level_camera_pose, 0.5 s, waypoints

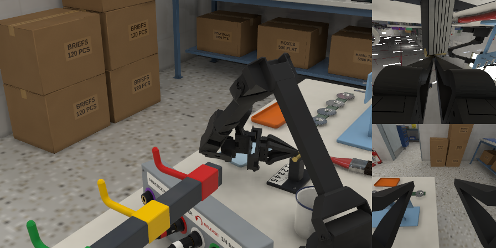R 753 315 1453, -73 31 60, 61 -8 79, 66. L 239 528 978, 98 0 -20, 20 -3 98, 2. Camera 610, -1 42 91, 100 3 0
R688579613427531560561492579066 L560632495598500480520497598002

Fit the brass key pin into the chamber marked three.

L560632495598500480520497598017
